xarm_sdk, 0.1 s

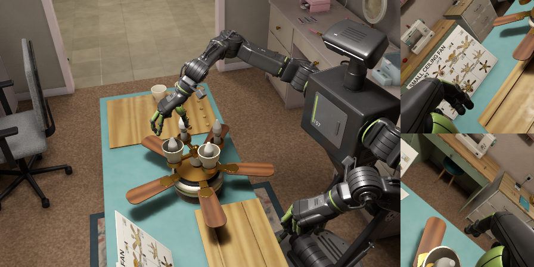R 576 -225 348, 1 2 -100, 99 -10 1, 92, tips 15 -8 124, 24 97 127, 6 102 125, -10 41 64, -22 40 58. L 433 346 368, 0 -1 -100, -82 57 0, 48, tips 15 -15 124, 24 -78 125, 6 -79 126, -9 -40 66, -22 -39 60. Base. Camera 916 843 1220, -30 -72 -63, -91 41 -4
right.set_servo_cartesian([575.7, -225.2, 348.3, 179.3, -1.5, 84.0])
right.set_gripper_position(815)
right.move_thumb(15.0, -7.6, 124.1)
right.move_index(23.6, 97.3, 126.8)
right.move_middle(6.5, 101.5, 125.2)
right.move_ring(-10.0, 40.9, 64.4)
right.move_little(-21.5, 39.6, 58.3)
left.set_servo_cartesian([433.3, 345.6, 367.6, -179.8, -0.2, -124.7])
left.set_gripper_position(429)
left.move_thumb(14.9, -15.1, 123.8)
left.move_index(24.1, -78.4, 125.5)
left.move_middle(6.1, -78.7, 125.6)
left.move_ring(-9.5, -39.7, 66.1)
left.move_little(-21.7, -38.6, 59.6)
base.move(0.0, 0.0, 0.0)

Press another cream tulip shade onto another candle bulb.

right.set_servo_cartesian([575.7, -224.2, 348.0, 179.3, -1.5, 84.0])
right.set_gripper_position(819)
right.move_thumb(14.8, -8.4, 124.4)
right.move_index(24.1, 101.5, 125.1)
right.move_middle(6.4, 101.4, 125.2)
right.move_ring(-10.0, 40.9, 65.4)
right.move_little(-21.0, 39.7, 59.1)
left.set_servo_cartesian([433.1, 346.3, 367.5, -179.7, -0.3, -124.7])
left.set_gripper_position(430)
left.move_thumb(14.7, -14.3, 123.9)
left.move_index(24.2, -78.2, 125.5)
left.move_middle(6.1, -79.3, 125.6)
left.move_little(-21.4, -38.9, 58.8)
base.move(-0.3, -1.4, 0.0)
